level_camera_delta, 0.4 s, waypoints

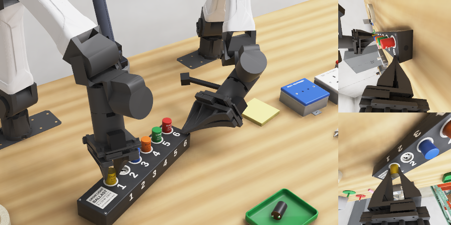R -92 733 807, 13 95 -28, 91 -1 40, 20. L 58 744 964, -58 44 -69, 47 87 15, 0. Camera 793, 2 59 81, 100 -3 0

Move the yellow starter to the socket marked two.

R500500500500482500490 L500500500500500500500
